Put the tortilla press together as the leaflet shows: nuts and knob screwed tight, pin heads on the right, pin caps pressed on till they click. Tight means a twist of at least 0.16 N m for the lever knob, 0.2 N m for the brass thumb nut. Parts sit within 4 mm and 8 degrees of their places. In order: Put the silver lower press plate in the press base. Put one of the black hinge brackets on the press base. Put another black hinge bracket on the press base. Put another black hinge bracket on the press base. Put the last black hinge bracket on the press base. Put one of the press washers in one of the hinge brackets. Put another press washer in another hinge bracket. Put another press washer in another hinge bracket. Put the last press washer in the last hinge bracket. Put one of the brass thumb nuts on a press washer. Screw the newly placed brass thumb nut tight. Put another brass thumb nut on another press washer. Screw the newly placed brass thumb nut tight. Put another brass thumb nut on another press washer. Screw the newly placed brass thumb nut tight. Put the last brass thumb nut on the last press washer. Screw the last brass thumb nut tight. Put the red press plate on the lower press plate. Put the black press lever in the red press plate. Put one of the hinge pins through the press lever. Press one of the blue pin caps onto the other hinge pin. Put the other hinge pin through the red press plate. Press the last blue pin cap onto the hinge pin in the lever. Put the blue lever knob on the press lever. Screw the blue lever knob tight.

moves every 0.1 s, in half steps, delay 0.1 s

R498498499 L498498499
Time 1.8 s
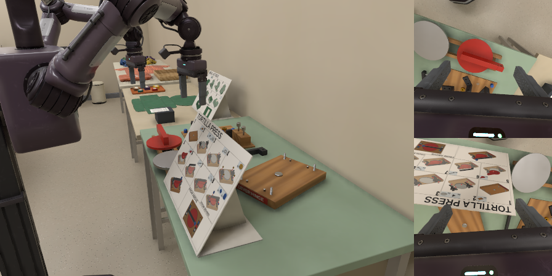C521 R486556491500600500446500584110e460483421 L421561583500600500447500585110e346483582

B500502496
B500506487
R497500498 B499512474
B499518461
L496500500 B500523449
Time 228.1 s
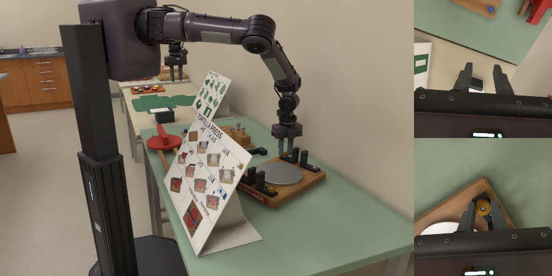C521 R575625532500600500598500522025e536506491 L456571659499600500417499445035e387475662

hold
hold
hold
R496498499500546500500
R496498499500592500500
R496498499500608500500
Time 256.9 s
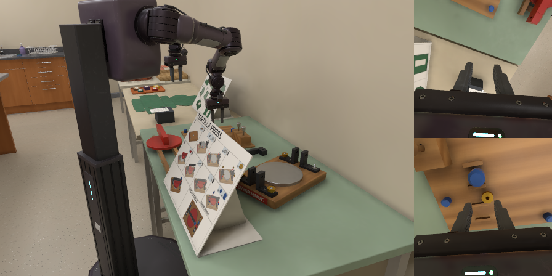C521 R508622626501600502404501473038e519515559 L456572659499600500417499445035e387475662

R489506503
hold
hold
hold
hold
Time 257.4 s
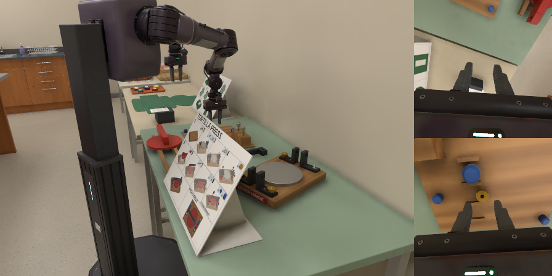C521 R506623627500600500405500470038e515517562 L456571659499600500417499445035e387475662

hold
R503500494
hold
hold
hold
hold
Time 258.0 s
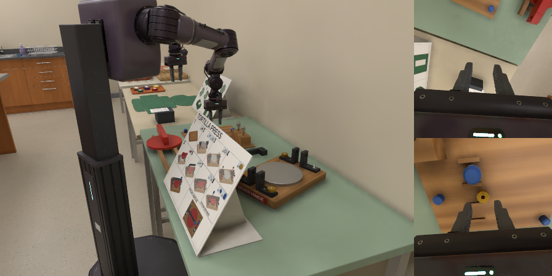C521 R507623627500600500405500470038e515517562 L456571659499600500417499445035e387475662

R498512496500498500500
R498528496
R501540496
R501544496
R498538496
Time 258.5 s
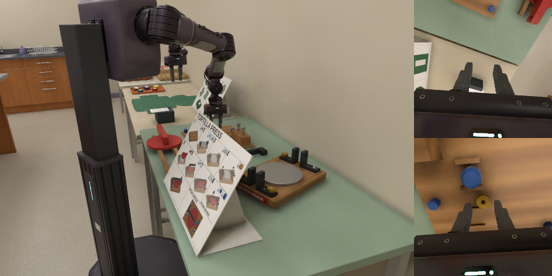C521 R507632627500600500405500469038e512522563 L456571659499600500417499445035e387475662

R498526496
R500512497
hold
hold
R500498497500500500462
hold
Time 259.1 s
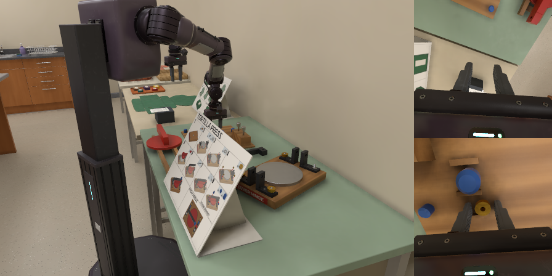C521 R507635627500600500405500469038e510525564 L456571659499600500417499445035e387475662

hold
hold
hold
hold
hold
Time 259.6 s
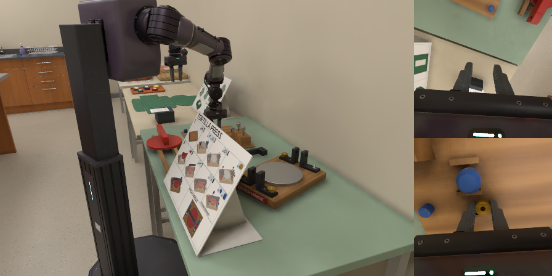C521 R507636627500600500405500469025e509525564 L456571659499600500417499445035e387475662

hold
R498480496
R498460496
R501430496e527454494
R503406494500496500500
R506402487500486500500
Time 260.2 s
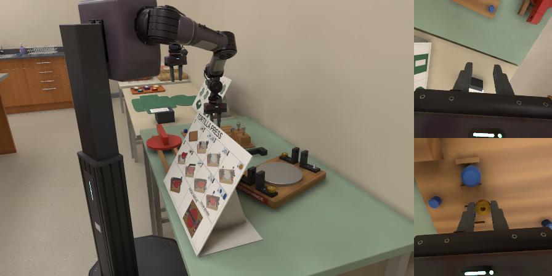C521 R507624627500600500405501469025e514519563 L456572659499600500417499445035e387475662

R513412477499478501500
R531434450499466501500
R552456423500452500500
R564476407500444500500e548456425
R568488400500440500500e543458423
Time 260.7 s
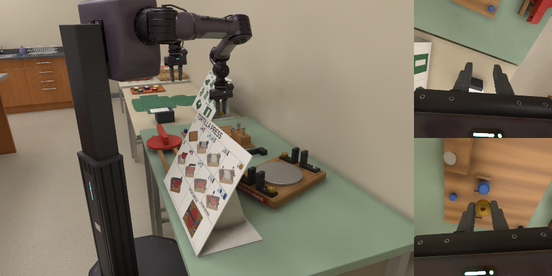C521 R518606612500600500423501436025e530501546 L456571659499600500417499445035e387475662

R568496400500438500500
R566500403499438501500
R566500403499438501500
R567498401500440500500
R567498401501440499500e512498412
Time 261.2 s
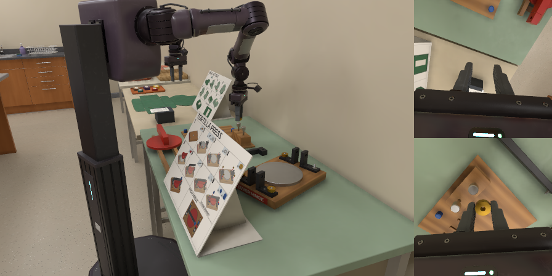C521 R537606585500600500472500404025e537494523 L456571659499600500417499445035e387475662

R567498401500438500500e508512408
R565500400500438500500e500518416
R566500403500438500500e496512421
R567498404500436500500e492512428
R567498404499436499500e491510435
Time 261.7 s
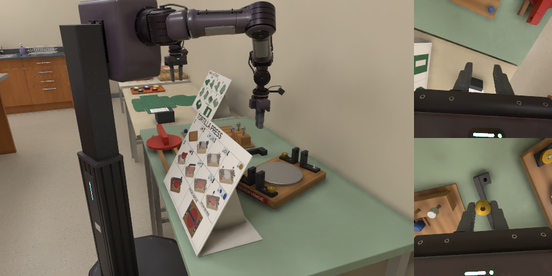C521 R555606562499600500524501403025e538496502 L457571659499600500417499445035e387475662

R566498403500438497500e486510444
R564498404501438499500
R566500403500438500500
R566498406500438500500e491508474
R566496406500438500500e492514479
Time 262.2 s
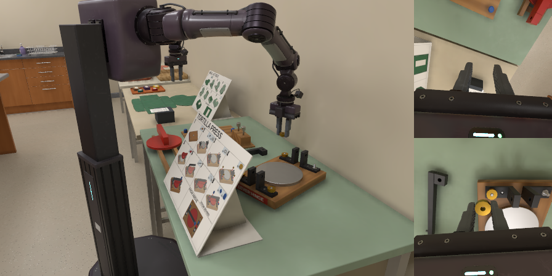C521 R576606533500600500578501438025e534499484 L457571659499600500417499445035e387475662

R564498404499438499500
R563500406500442497500
R562508410501450499500e503516511
R548530425500464500500
R533552449499476499500
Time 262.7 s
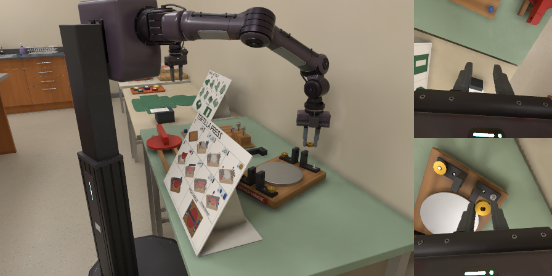C521 R593608510499600501598501479025e533501482 L457571659499600500417499445035e387475662

R518552474499486499500
R505538491
R497518497
hold
hold
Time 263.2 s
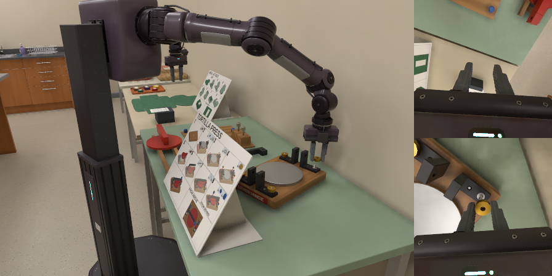C521 R597619505500600500599500487025e535507489 L457571659499600500417499445035e387475662

hold
R496498502
hold
R496500502
R495502503
